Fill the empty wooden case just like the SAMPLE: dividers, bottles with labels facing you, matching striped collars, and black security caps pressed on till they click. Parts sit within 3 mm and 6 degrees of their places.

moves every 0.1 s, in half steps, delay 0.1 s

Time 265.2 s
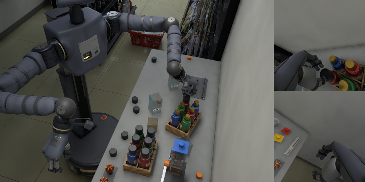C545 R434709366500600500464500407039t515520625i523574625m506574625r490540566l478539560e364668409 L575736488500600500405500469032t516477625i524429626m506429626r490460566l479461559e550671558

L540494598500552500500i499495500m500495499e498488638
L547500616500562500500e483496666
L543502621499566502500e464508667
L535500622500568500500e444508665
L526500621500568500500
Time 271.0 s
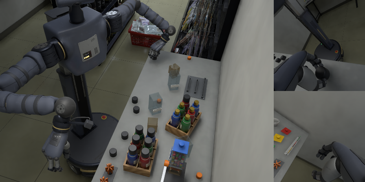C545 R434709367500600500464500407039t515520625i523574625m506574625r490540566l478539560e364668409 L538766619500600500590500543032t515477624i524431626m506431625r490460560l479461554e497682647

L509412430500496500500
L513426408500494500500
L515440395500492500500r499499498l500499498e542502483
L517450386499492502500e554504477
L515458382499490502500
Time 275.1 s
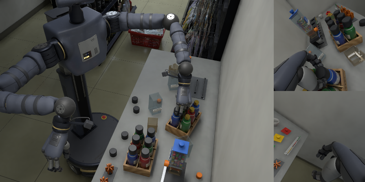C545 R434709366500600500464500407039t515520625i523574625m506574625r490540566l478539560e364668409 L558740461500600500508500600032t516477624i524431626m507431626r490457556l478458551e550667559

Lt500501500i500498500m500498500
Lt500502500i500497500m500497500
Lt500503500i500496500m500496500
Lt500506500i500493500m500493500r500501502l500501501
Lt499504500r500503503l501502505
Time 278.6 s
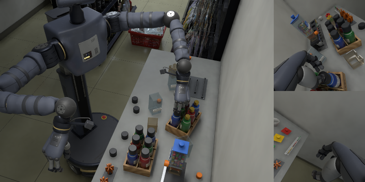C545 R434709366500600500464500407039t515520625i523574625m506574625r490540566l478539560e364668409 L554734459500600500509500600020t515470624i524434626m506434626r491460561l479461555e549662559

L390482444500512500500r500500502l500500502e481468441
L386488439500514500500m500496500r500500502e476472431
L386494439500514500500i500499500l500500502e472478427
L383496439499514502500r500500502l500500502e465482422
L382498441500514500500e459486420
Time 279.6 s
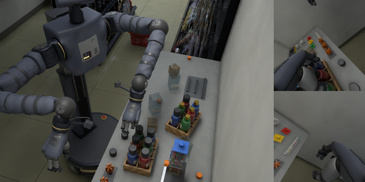C545 R434709366500600500464500407039t515520625i523574625m506574625r490540566l478539560e364668409 L491735427500600501534499594052t515487625i524420625m506420625r491460566l478461559e530655519

L424590462498508499500e471612452
Re500504500 L442598470497508500500e475630469
L467592481e479620485
L483578490e482598497
L492558497e488570503
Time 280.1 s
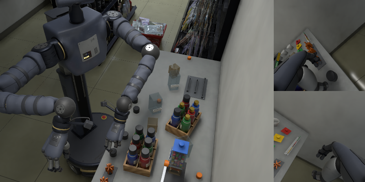C545 R434709366500600500464500407039t515520625i523574625m506574625r490540566l478539560e364668409 L475759418500600501540499591052t515487625i524420625m506420625r491460566l478461559e521682507

L497536500e494540505
L502518501e498520503
hold
hold
hold
L500512503e498522503
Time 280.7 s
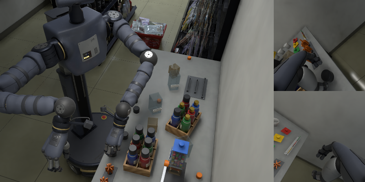C545 R434709366500600500464500407039t515520625i523574625m506574625r490540566l478539560e364668409 L474766418500600500540500592052t515487625i524420625m506420625r491460566l478461559e519693507

L502526504e497538510
Re499492502 L502534504e493544512
L502532501t500495500i500504500m500504500e490544510
L500526503i500505500m500505500e491534509
L500516500t500495500i500505500m500505500e492522504
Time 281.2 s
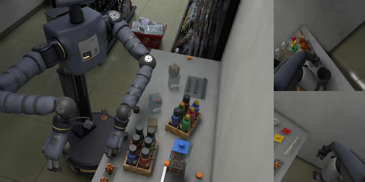C545 R434709366500600500464500407039t515520625i523574625m506574625r490540566l478539560e364667409 L474773419500600500540500592050t515486625i524420625m506420625r491460566l478461559e517702510

L500506500t500495500i500505500m500505500e496512502
Lt500495500i500505500m500505500
Lt500496500i500505500m500505500
Lt499495500i500505500m500505500
Lt500500499i500501500m500505500
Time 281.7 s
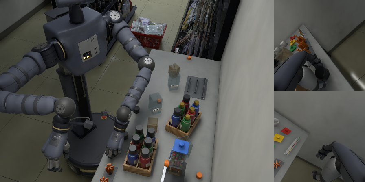C545 R434709366500600500464500407039t515520625i523574625m506574625r490540566l478539560e364667409 L474775419500600500540500592035t515479625i524428626m506429625r491460566l478461559e516705510

Lt500495499i500502499m500502499
L500500500t501487497i499505499m500504498r499499498l501500498
Lt501481495i499508498m500506497r500500497
L500496500t501481495m500508497r500500497l501500497
L499480502i499510498r500500497e505500504
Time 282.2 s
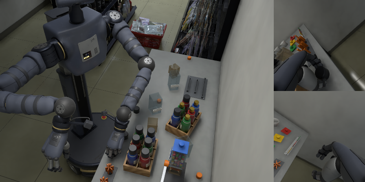C545 R434709366500600500464500407039t515520625i523574625m506574625r490540566l478539560e364667409 L474775419500600500540500592032t515477624i524430625m506430625r490460564l479461558e516705510

L502458501t502483496r500500497l500500498e510498507
L509426504500496500500r500500497l500500498
L517396510500490500500r500500497l500500498
L527384517500482500500
L538384523500476500500r500499497l500499498
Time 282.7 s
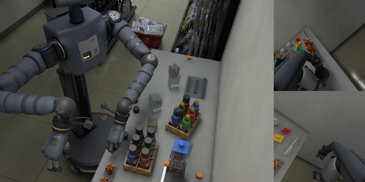C545 R434709366500600500464500407039t515520625i523574625m506574625r490540566l478539560e364667409 L476759420500600500537500593031t515476624i524430625m507430625r490460560l479460554e522700513

L552390531500466500500
L565402540502458501500e547440537
L579422548502448501500r499499499l500499499
L594442554501440498500
L602468560501434498500
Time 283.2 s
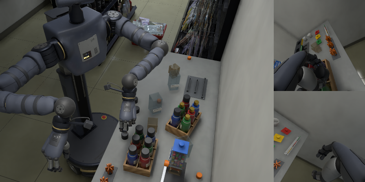C545 R434709366500600500464500407039t515520625i523574625m506574625r490540566l478539560e364667409 L492731429500600499502501600031t515476624i524430625m507430625r490459557l478459552e535685523

L607490564502430501500r500498499l500499499e533490556
L610500566502428501500e530490557
L612502564500428500500
L612504564501428498500
L610506566503428500500
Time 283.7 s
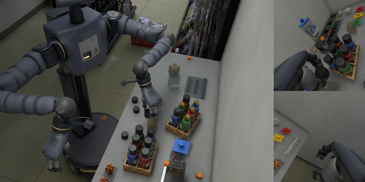C545 R434709366500600500464500407039t515520625i523574625m506574625r490540566l478539560e364667409 L521727446500600499440501580031t515476624i524430625m507430625r490457556l478458551e544682539

L609508565502428501500e513496537
L609510565502430501500e510486530
L606510562503432500500e508488526
L596510558503436500500
L579512548501448498500
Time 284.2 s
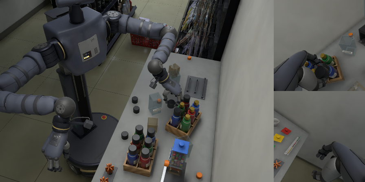C545 R434709366500600500464500407039t515520625i523574625m506574625r490540566l478539560e364667409 L551728464500600500403500525031t515476624i524430625m507430625r490457556l478458551e548680549

L563512536501460498500
L541512525500472500500
L522510514500484500500
L511506505
hold
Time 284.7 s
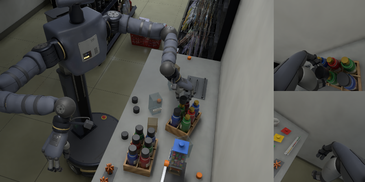C545 R434709366500600500464500407039t515520625i523574625m506574625r490540566l478539560e364667409 L566731473500600500400500490031t515476624i524430625m507430625r490457556l478458551e548682552

L499500502501500498500
hold
hold
L496512499499500502500
L493526500
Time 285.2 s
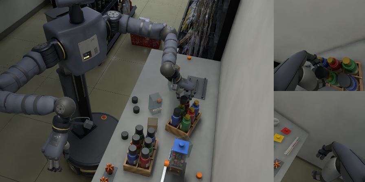C545 R434709366500600500464500407039t515520625i523574625m506574625r490540566l478539560e364667409 L567731473501600500401501490031t515476624i524430625m507430625r490457556l478458551e548683552

L497536500
L500536500e498510499
L500530500
L500516500t502487497i499507498m499506498
L499510502t501496499i500503499m500502499
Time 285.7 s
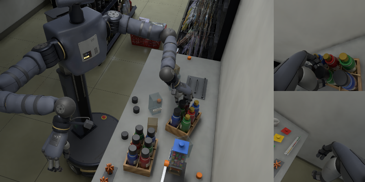C545 R434709366500600500464500407039t515520625i523574625m506574625r490540566l478539560e364667409 L566740473500600500401500490031t515476624i524430626m507430625r490457556l478458551e548686551

L500504500t500501500i500499500m500499500
Lt500502500i500498500m501498500
Lt500503500i500497500m500497500
Lt500504500i500496500m500496500
Lt500505500i500495500m500494500r500502504l501502503
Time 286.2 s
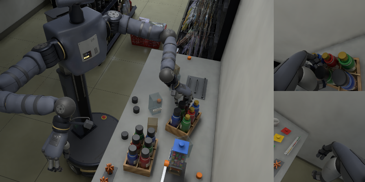C545 R434709366500600500464500407039t515520625i523574625m506574625r490540566l478539560e364667409 L566741473500600500401500490037t515479624i524427625m507428625r490457556l478458551e548687551

Lr500501504l501503504
Lr500502507l500501504
L500498500r500500504l500501502
L499484502r500500503l500500502
L499470502t500495500i499504500m500504500r500501504l501501504
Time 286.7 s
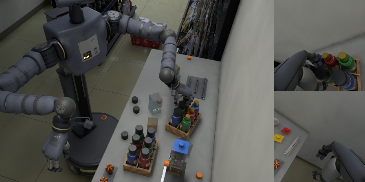C545 R434709366500600500464500407039t515520625i523574625m506574625r490540566l478539560e364667409 L566741473500600500401500490047t515484624i524422625m507422625r490459562l478460555e548687551

L499472502t500488500i499512500m500512500
L499480502i500512500
Lt500490500i500512500m500512500l500500501
Lt500491500i500505500m500505500
L500500500t500498500i500505500m499505500
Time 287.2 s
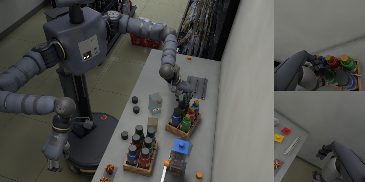C545 R434709366500600500464500407039t515520625i523574625m506574625r490540566l478539560e364667409 L566735473500600500401500490022t515472624i524435626m507434625r490460566l479461559e548684552

Lt500497500i500503500m499504500
L500504500t500499500i500502500m500501500
L500512500t500493498i499504499m500503499r500499498l500500499
L499520502t500499500i500502500m500501500r500499500l501500500
L499524502t500494499i500504499m500504499r500500499l500500499
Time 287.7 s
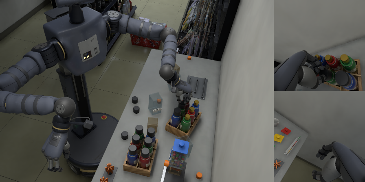C545 R434709366500600500464500407039t515520625i523574625m506574625r490540566l478539560e364667409 L566736473500600500401500490011t516466624i523441625m506440625r490460566l479461559e548685552

L497532500t501489497i499505498m500506498r500500497l501500497
L499540502t501486495i499506497m500507497
L502542501t501490496i499505498m500504498r500500497
L505542504t501495499i500502500m500499500r500500497l501500498
Lt501498500l500500498
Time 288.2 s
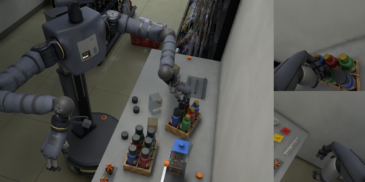C545 R433709367501600500464500407039t515520625i523574625m506574625r490540566l478539560e364667409 L565737473501600498401501490000t515458621i523446623m506447622r490460562l479461556e548686552

Lt501498500m500499501r500500497l500500498
Lt500499500r500500497l500500498
L503540502506500502500t500500501i500498501m500499501l500499498
Lt500501501i501497501m500498501r500499498
L504538505t500503502i501496502m500497502l500499499
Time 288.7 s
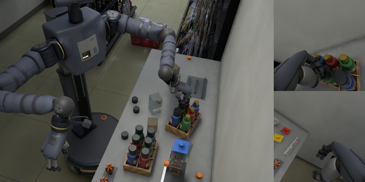C545 R433709367501600500464500407039t515520625i523574625m506574625r490540566l478539560e364667409 L565737473502600498401502490000t516457621i522448623m506447622r490460558l479461553e548686552

L505518504t500504502r499498499l500499499
L503498502505502504500t500505502m500497502r499499500l500499500e502490501
L497488500503514502500t499511502i501491502m500492502r500500501l500500501e505482511
L486478499500530500500t499520502i502482502m500483502r500503503l500501503e507484525
L470474498500554500500t500524502i500477501m500478501r500500505l501502506e509484541
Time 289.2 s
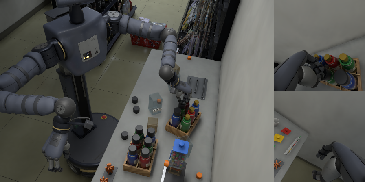C545 R434709366500600500464500407039t515520625i523574625m506574625r490540566l478539560e364667409 L565736473500600501400500494004t515462623i523443625m506442625r490458558l478459552e548684552

L458478497500576500500t500519501i500482500m500483500r500501505e510486557
L454486496500588500500e508490563
L455490497499592502500r500501503l500500502e506488564
L455492497499592502500r500500502
L453494500500592500500
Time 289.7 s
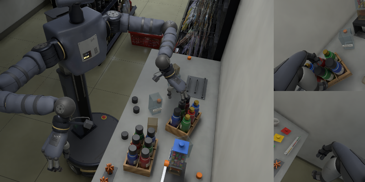C545 R434709366500600500464500407039t515520625i523574625m506574625r490540566l478539560e364667409 L554731472500600500420500560051t515486625i524420625m506420625r490460564l479461558e551681567

L453496503500592500500r500499501l500500501
L456496503500592503500
L459496502500590503500
L462498504499588502500
L460500508499588502500
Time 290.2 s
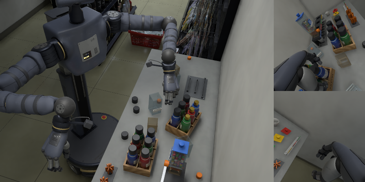C545 R434709367500600500464500407039t515520625i523574625m506574625r490540566l478539560e364667409 L542730473501600501495499600052t515487625i524420625m506420625r490460566l478461560e551680576

L459500509499588502500e501508476
L459500509500592500500
L459502512500594500500
L458506514502592501500
L459508515502592501500
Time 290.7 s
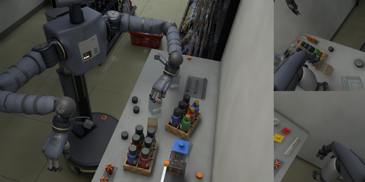C545 R434709367500600500464500407039t515520625i523574625m506574625r490540566l478539560e364667409 L531730475501600500572500569052t515487625i524420625m506420625r490460566l478461560e550684568

L460510518500594500500e491510434
L460514520500594500500e489506437
L462520522500592500500e487504436
L462526522501592498500e484504437
L462530524501592498500e483508443
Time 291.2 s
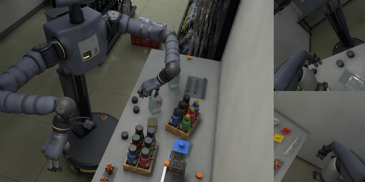C545 R434709366500600500464500407039t515520625i523574625m506574625r490540566l478539560e364667409 L519734480500600500599500488052t515487625i524420625m506420625r490460566l478461560e548687551

L464536526500592500500e482506447
L463544527500592500500e483480445
L463552530501590498500e485460449
L468568531501586498500e481480451
L470582528502578501500e480510460
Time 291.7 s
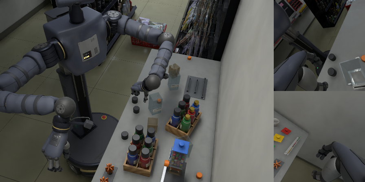C545 R434709366500600500464500407039t515520625i523574625m506574625r490540566l478539560e364667409 L509745488501600500553499415052t515487625i524420625m506420625r490460566l478461560e543683537

L479580519502556501500
L489570512500532500500
L495552506499514502500
L498532503
L500514500500500500500
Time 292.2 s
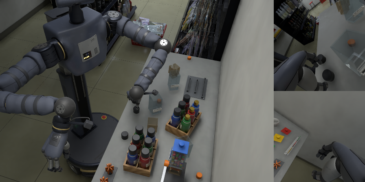C545 R434709366500600500464500407039t515520625i523574625m506574625r490540566l478539560e364667409 L504764493500600500510500401052t515487625i524420625m506420625r490460566l478461560e539690530

hold
hold
L499512502
L499526502
L499534502
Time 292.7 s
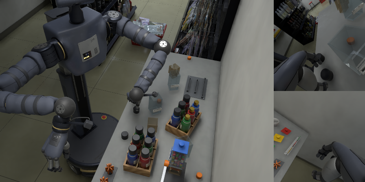C545 R434709366500600500464500407039t515520625i523574625m506574625r490540566l478539560e364667409 L504767493500600500510500401052t515487625i524420625m506420625r490460566l478461560e538691530

L500534500t500496500i500504500m500504500
L500526500t500495500i500505500m500505500
L500514500t500495500i500505500m500505500
Lt500495500i500505500m500505500
Lt500496500i500505500m500505500
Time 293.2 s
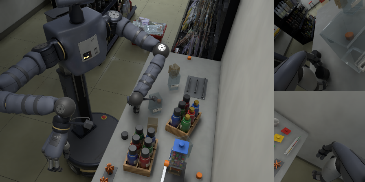C545 R434709366500600500464500407039t515520625i523574625m506574625r490540566l478539560e364667409 L504775493500600500510500401043t515483625i524424625m506425625r490460566l478461560e537696529

L502500501t500496500i500505500m500505500
Lt500495500i500505500m500505500
Lt500500499i500505500m500505500
Lt500496499i499501500m500501499
Lt501489498i499503499m500503498r500500498l500499498
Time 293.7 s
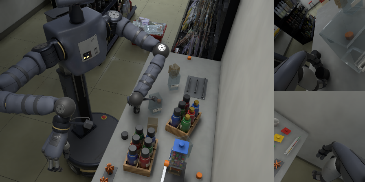C545 R434709366500600500464500407039t515520625i523574625m506574625r490540566l478539560e364667409 L504775493500600500510500401034t515480625i524430626m506431626r490460566l478461560e537696529

Lt501481496i499505498m500505497r500500497l501500497
L500498500t501482496i499508498m500507498r500500497l501499497e499492494
L500482500i499509498m500508498r500500497l501499497
L500460500r500500497
L500428500r500500497l500500498
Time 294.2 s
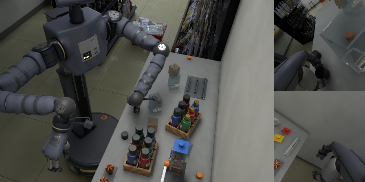C545 R434709366500600500464500407039t515520625i523574625m506574625r490540566l478539560e364667409 L504773493500600500510500401032t515477624i524430625m506431625r490460562l479460556e537694529

L500402500500498500500r500500497l500500498
L508386499500490500500e519416511
L521384498500476500500r500499497l500499498e518404516
L540390492500454500500
L560404489502434501500
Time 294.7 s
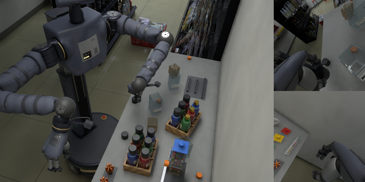C545 R434709366500600500464500407039t515520625i523574625m506574625r490540566l478539560e364667409 L506747492500600499519499402031t515477624i524430625m506431625r490459558l479459553e542676532

L574428487502420501500r499499499l500499498e521470553
L579452486500414500500e518478553
L578472485500414500500e517494552
L576486484500414500500e515506548
L578494485500414500500
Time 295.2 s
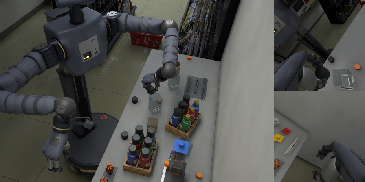C545 R434709366500600500464500407039t515520625i523574625m506574625r490540566l478539560e364668409 L525729489500600500580500440031t515477624i524430625m506431625r490458556l478458551e547669547

L577500487500414500500
L577502487500414500500
L577500487498414499500
L577498487498414499500e507500545
L577500487500414500500e504492542
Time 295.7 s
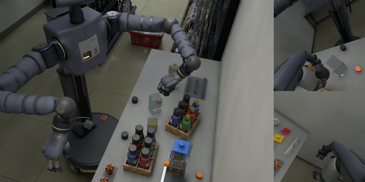C545 R434709366500600500464500407039t515520625i523574625m506574625r490540566l478539560e364667409 L547728484499600501598501519031t515477624i524430625m506431625r490458556l478458551e550672559

L577500487501414498500
L576500484500416497500
L576500484500416497500
L575500486501414498500e499482524
L571500488500418500500e499478519
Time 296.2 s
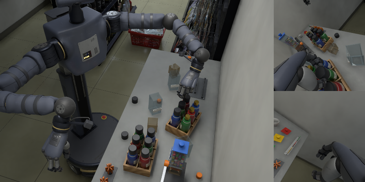C545 R434709366500600500464500407039t515520625i523574625m506574625r490540566l478539560e364667409 L568728480499600501552500585031t515477624i524430625m506431625r490458556l478458551e551671569

L564502487500426497500e499478509
L553508489500440497500e498478499
L540510490500454497500e499482492
L528512493501468498500e499490492
L515512496501480498500
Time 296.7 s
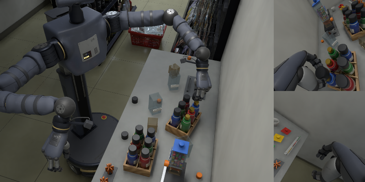C545 R434709366500600500464500407039t515520625i523574625m506574625r490540566l478539560e364667409 L585730477498600500490500600031t515477624i524430625m506431625r490458556l478458551e551666571

L507506498
hold
L500500500
hold
hold
hold
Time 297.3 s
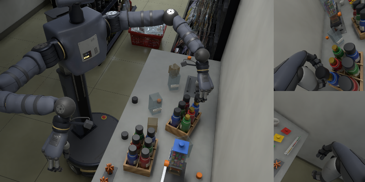C545 R434709366500600500464500407039t515520625i523574625m506574625r490540566l478539560e364667409 L587731477499600500482499598031t515477624i524430625m506431625r490458556l478458551e551665569

L498512506500498500500
L499526509
L500536507
L500538503
L500530500
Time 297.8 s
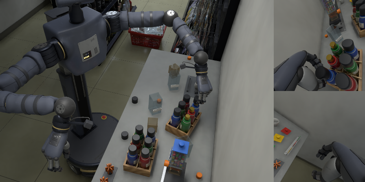C545 R434709367500600500464500407039t515520625i523574625m506574625r490540566l478539560e364667409 L587737478499600500481499598031t515477624i524430625m506431625r490458556l478458551e551667570

L500518500t501488498i499507499m500506498r500499500
L500508500t500496499i500502499m500502499
L500504500t500501500i500499500m500499500r500501500
Lt500502500i500498500m500498500r500501500
Lt500503500i500497500m500497500
